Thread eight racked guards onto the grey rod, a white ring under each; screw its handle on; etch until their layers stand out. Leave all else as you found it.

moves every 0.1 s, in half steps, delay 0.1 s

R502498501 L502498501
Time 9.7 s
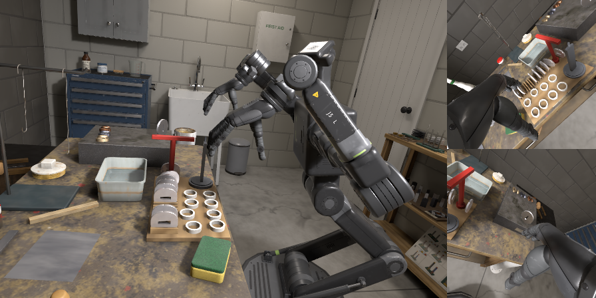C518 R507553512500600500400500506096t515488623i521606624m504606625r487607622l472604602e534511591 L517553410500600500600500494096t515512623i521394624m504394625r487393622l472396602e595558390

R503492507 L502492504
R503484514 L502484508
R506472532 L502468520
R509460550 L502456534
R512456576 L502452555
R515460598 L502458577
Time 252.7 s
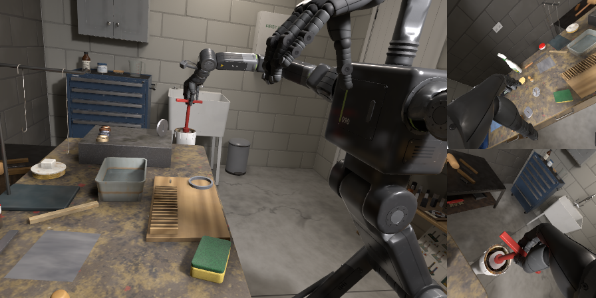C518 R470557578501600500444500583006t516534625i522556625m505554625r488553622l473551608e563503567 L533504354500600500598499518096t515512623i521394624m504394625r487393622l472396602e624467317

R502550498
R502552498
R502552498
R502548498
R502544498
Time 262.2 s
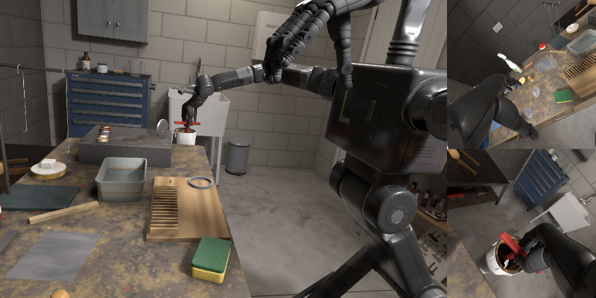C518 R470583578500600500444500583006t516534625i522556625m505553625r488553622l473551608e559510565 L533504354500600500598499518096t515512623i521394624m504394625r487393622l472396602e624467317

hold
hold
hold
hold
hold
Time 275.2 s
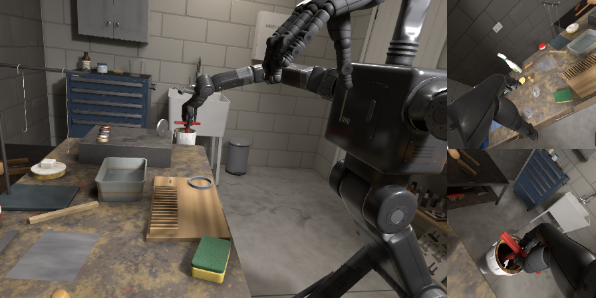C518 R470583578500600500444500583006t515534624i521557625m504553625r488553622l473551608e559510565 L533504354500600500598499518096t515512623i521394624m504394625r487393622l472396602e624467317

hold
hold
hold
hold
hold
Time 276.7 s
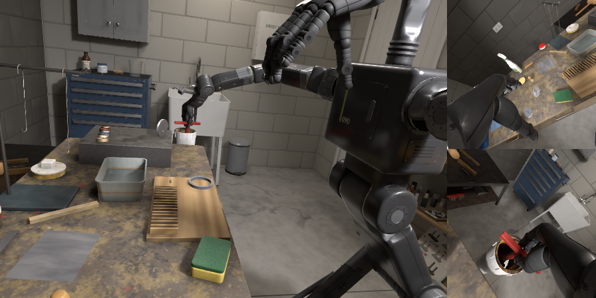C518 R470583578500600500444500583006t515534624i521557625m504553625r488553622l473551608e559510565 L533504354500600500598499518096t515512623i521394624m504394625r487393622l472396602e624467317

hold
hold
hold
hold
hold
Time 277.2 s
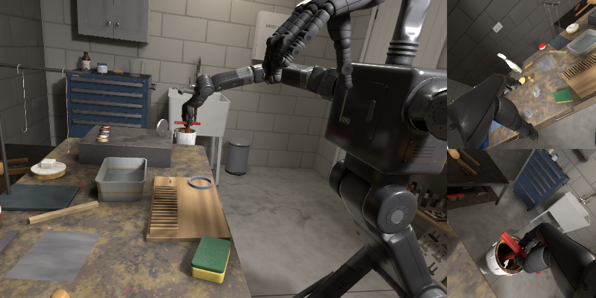C518 R470583578500600500444500583006t515534624i521557625m504553625r488553622l473551608e559510565 L533504354500600500598499518096t515512623i521394624m504394625r487393622l472396602e624467317

hold
hold
hold
hold
hold
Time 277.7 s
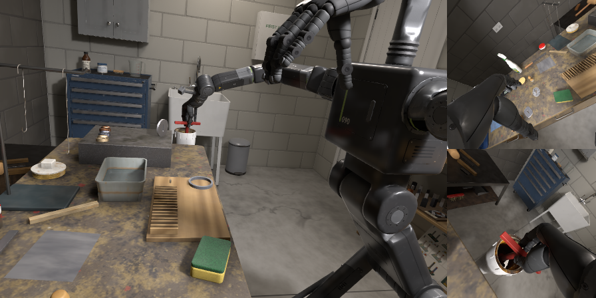C518 R470583578500600500444500583006t515534624i521557625m504553625r488553622l473551608e559510565 L533504354500600500598499518096t515512623i521394624m504394625r487393622l472396602e624467317

hold
hold
hold
hold
hold
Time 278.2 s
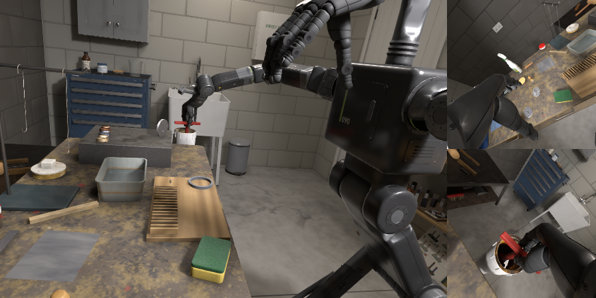C518 R470583578500600500444500583006t515534624i521557625m504553625r488553622l473551608e559510565 L533504354500600500598499518096t515512623i521394624m504394625r487393622l472396602e624467317

hold
hold
hold
hold
hold
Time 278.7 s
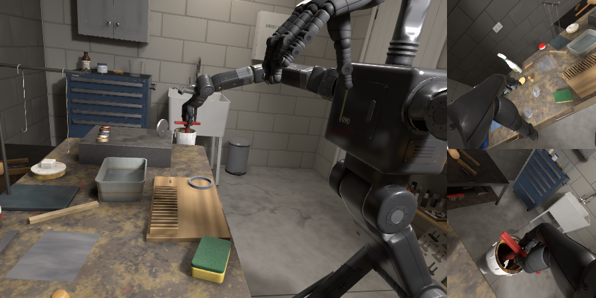C518 R470583578500600500444500583006t515534624i521557625m504553625r488553622l473551608e559510565 L533504354500600500598499518096t515512623i521394624m504394625r487393622l472396602e624467317

hold
hold
hold
hold
hold
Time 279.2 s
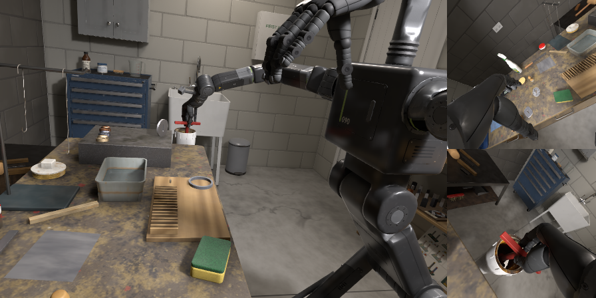C518 R470583578500600500444500583006t515534624i521557625m504553625r488553622l473551608e559510565 L533504354500600500598499518096t515512623i521394624m504394625r487393622l472396602e624467317

hold
hold
hold
hold
hold
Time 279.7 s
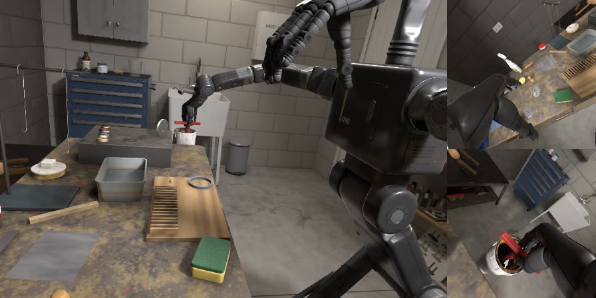C518 R470583578500600500444500583006t515534624i521557625m504553625r488553622l473551608e559510565 L533504354500600500598499518096t515512623i521394624m504394625r487393622l472396602e624467317

hold
hold
hold
hold
hold
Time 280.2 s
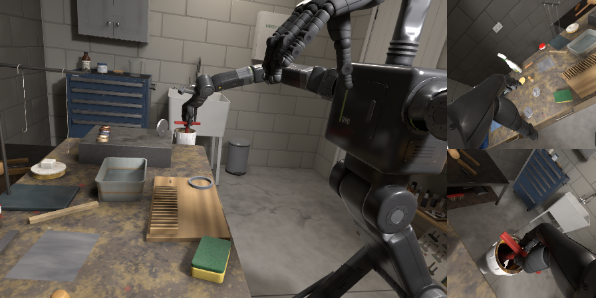C518 R470583578500600500444500583006t515534624i521557625m504553625r488553622l473551608e559510565 L533504354500600500598499518096t515512623i521394624m504394625r487393622l472396602e624467317

hold
hold
hold
hold
hold
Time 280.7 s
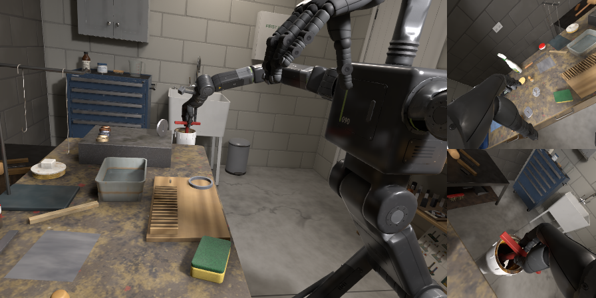C518 R470583578500600500444500583006t515534624i521557625m504553625r488553622l473551608e559510565 L533504354500600500598499518096t515512623i521394624m504394625r487393622l472396602e624467317

hold
hold
hold
hold
hold
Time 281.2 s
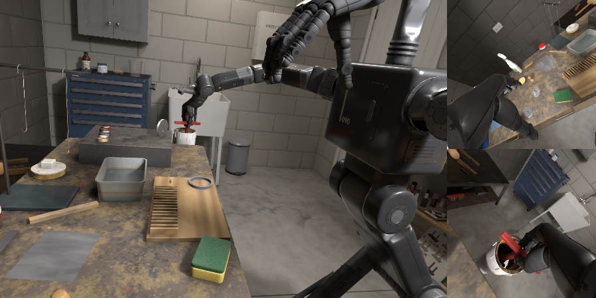C518 R470583578500600500444500583006t515534624i521557625m504553625r488553622l473551608e559510565 L533504354500600500598499518096t515512623i521394624m504394625r487393622l472396602e624467317

hold
hold
hold
hold
hold
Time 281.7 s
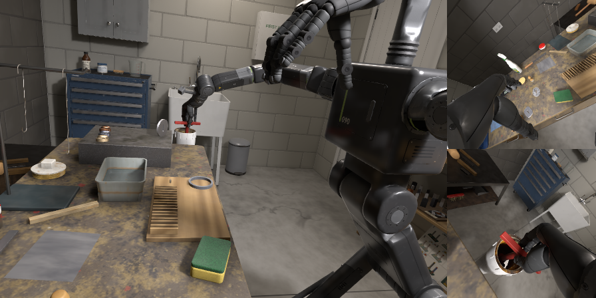C518 R470583578500600500444500583006t515534624i521557625m504553625r488553622l473551608e559510565 L533504354500600500598499518096t515512623i521394624m504394625r487393622l472396602e624467317

hold
hold
hold
hold
hold
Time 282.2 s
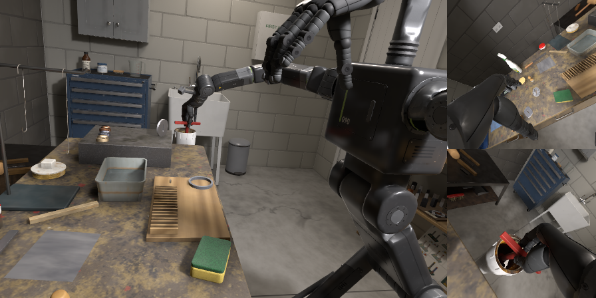C518 R470583578500600500444500583006t515534624i521557625m504553625r488553622l473551608e559510565 L533504354500600500598499518096t515512623i521394624m504394625r487393622l472396602e624467317

hold
hold
hold
hold
hold
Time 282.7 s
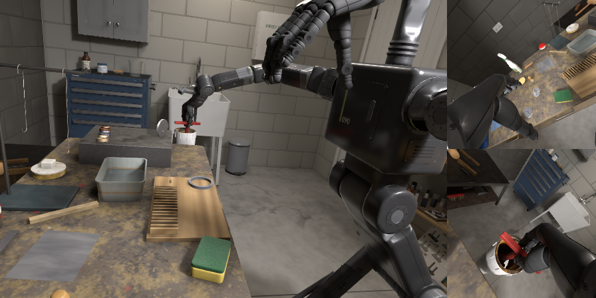C518 R470583578500600500444500583006t515534624i521557625m504553625r488553622l473551608e559510565 L533504354500600500598499518096t515512623i521394624m504394625r487393622l472396602e624467317

hold
Rt500530486m501495497r501496498
hold
hold
hold
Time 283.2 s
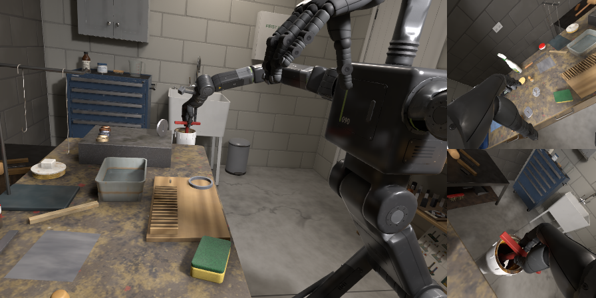C518 R470583578500600500444500583006t515534624i521557625m504554625r488553622l473551608e559510565 L533504354500600500598499518096t515512623i521394624m504394625r487393622l472396602e624467317

hold
hold
hold
hold
hold
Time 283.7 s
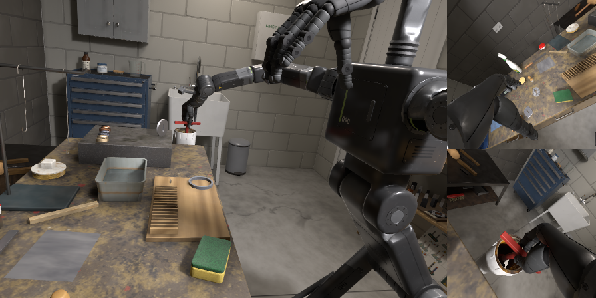C518 R470583578500600500444500583006t515534624i521557625m504554625r488553622l473551608e559510565 L533504354500600500598499518096t515512623i521394624m504394625r487393622l472396602e624467317

hold
hold
hold
hold
hold
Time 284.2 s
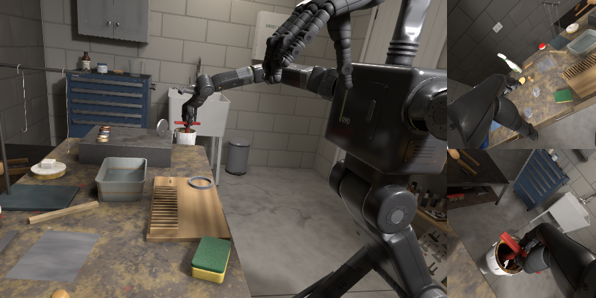C518 R470583578500600500444500583006t515534624i521557625m504554625r488553622l473551608e559510565 L533504354500600500598499518096t515512623i521394624m504394625r487393622l472396602e624467317

hold
hold
Rt501530487r500497499
hold
hold
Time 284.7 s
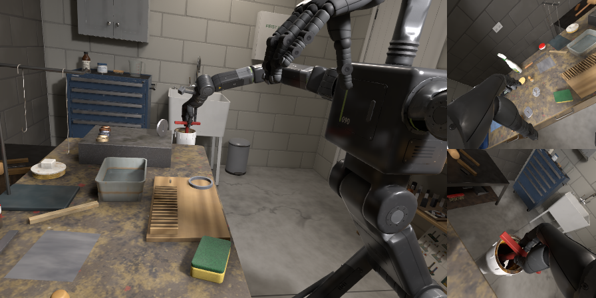C518 R470583578500600500444500583006t515534624i521557625m504554625r488553622l473551608e559510565 L533504354500600500598499518096t515512623i521394624m504394625r487393622l472396602e624467317

hold
hold
hold
hold
hold
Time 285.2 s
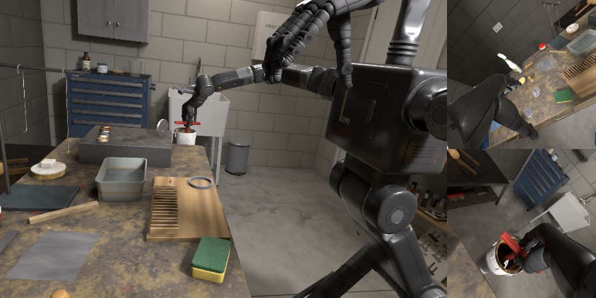C518 R470583578500600500444500583006t515534624i521557625m504554625r488553622l473551608e559510565 L533504354500600500598499518096t515512623i521394624m504394625r487393622l472396602e624467317

hold
hold
hold
hold
hold
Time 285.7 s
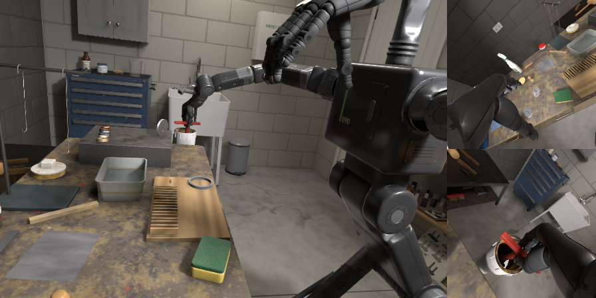C518 R470583578500600500444500583006t515534624i521557625m504554625r488553622l473551608e559510565 L533504354500600500598499518096t515512623i521394624m504394625r487393622l472396602e624467317

hold
hold
hold
hold
hold
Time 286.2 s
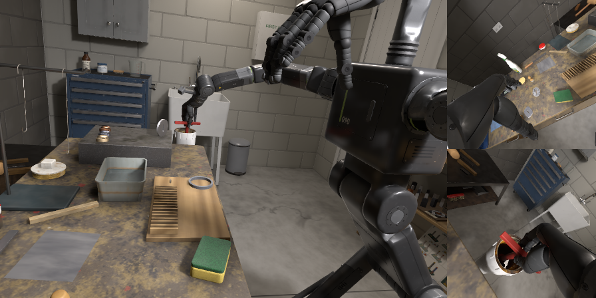C518 R470583578500600500444500583006t515534624i521557625m504554625r488553622l473551608e559510565 L533504354500600500598499518096t515512623i521394624m504394625r487393622l472396602e624467317

hold
hold
hold
hold
hold
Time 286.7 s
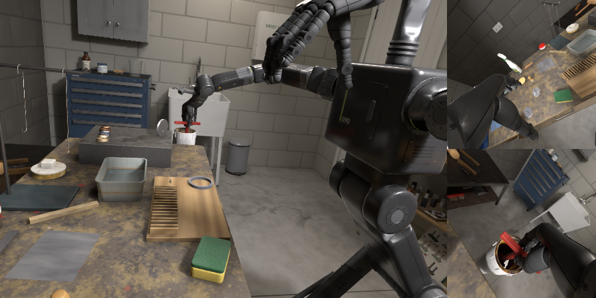C518 R470583578500600500444500583006t515534624i521557625m504554625r488553622l473551608e559510565 L533504354500600500598499518096t515512623i521394624m504394625r487393622l472396602e624467317

hold
hold
hold
hold
hold
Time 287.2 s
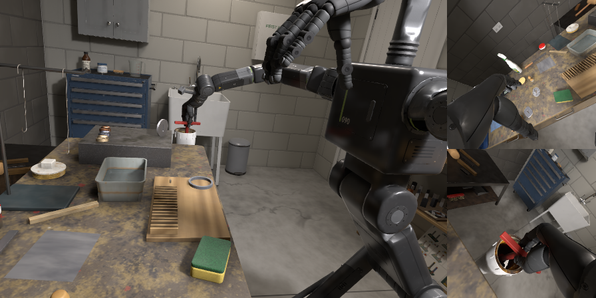C518 R470583578500600500444500583006t515534624i521557625m504554625r488553622l473551608e559510565 L533504354500600500598499518096t515512623i521394624m504394625r487393622l472396602e624467317

hold
hold
hold
hold
hold
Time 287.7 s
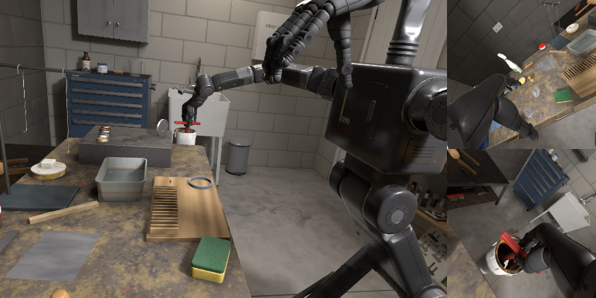C518 R470583578500600500444500583006t515534624i521557625m504554625r488553622l473551608e559510565 L533504354500600500598499518096t515512623i521394624m504394625r487393622l472396602e624467317

hold
hold
hold
hold
hold
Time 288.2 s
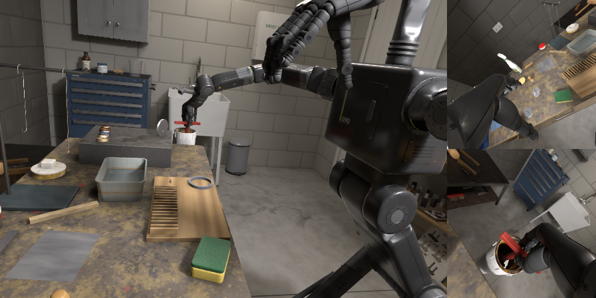C518 R470583578500600500444500583006t515534624i521557625m504554625r488553622l473551608e559510565 L533504354500600500598499518096t515512623i521394624m504394625r487393622l472396602e624467317

hold
hold
hold
hold
hold
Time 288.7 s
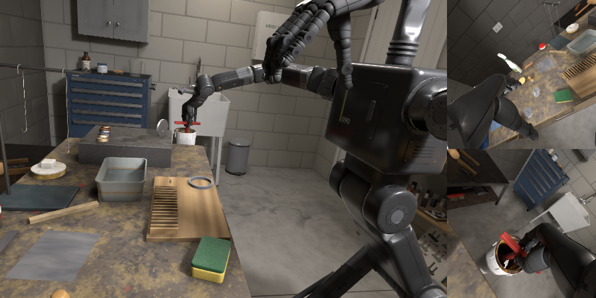C518 R470583578500600500444500583006t515534624i521557625m504554625r488553622l473551608e559510565 L533504354500600500598499518096t515512623i521394624m504394625r487393622l472396602e624467317

hold
hold
hold
hold
hold
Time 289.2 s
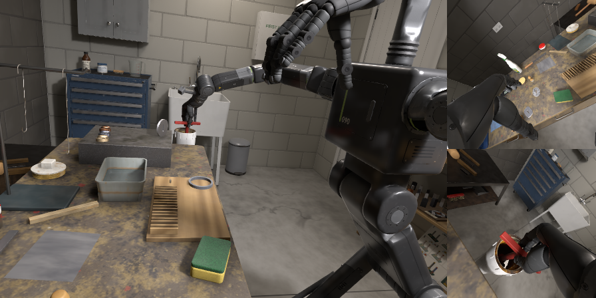C518 R470583578500600500444500583006t515534624i521557625m504554625r488553622l473551608e559510565 L533504354500600500598499518096t515512623i521394624m504394625r487393622l472396602e624467317

hold
hold
hold
Rm500496498r500496498
hold
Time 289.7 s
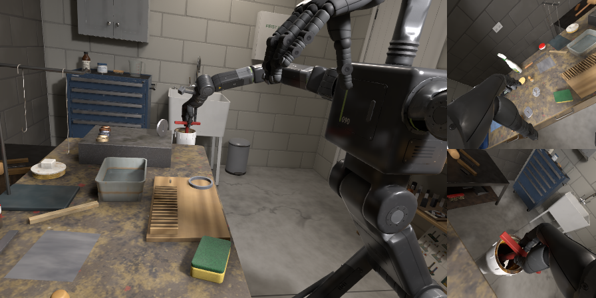C518 R470583578500600500444500583006t515534624i521557625m504554625r488553622l473551608e559510565 L533504354500600500598499518096t515512623i521394624m504394625r487393622l472396602e624467317

hold
hold
hold
hold
hold
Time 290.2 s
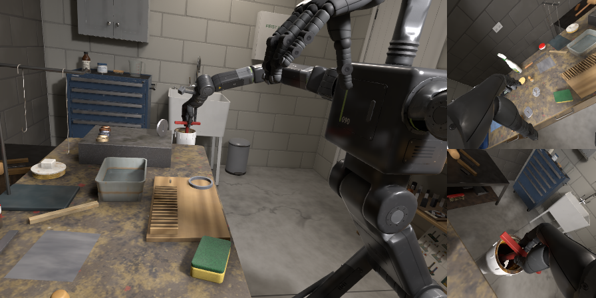C518 R470583578500600500444500583006t515534624i521557625m504554625r487553622l473551608e559510565 L533504354500600500598499518096t515512623i521394624m504394625r487393622l472396602e624467317

hold
hold
hold
hold
hold
